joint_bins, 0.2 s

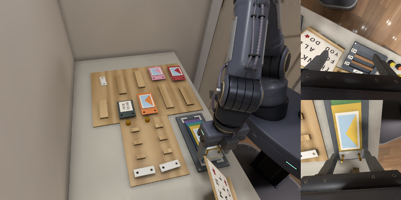R joints -15 30 10 108 -29 54 -26, 412 -87 44, 0 0 -100, -93 36 0, 69. L joints -15 19 0 86 -20 81 19, 460 183 196, 0 0 -100, 0 100 0, 110. Torso joints 415. Base. Camera 747 60 551, -42 -58 -70, -83 56 3

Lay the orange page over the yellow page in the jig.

132 118 130 125 132 139 120 159 128 128 128 128 128 128 128 255 128 128 128 128
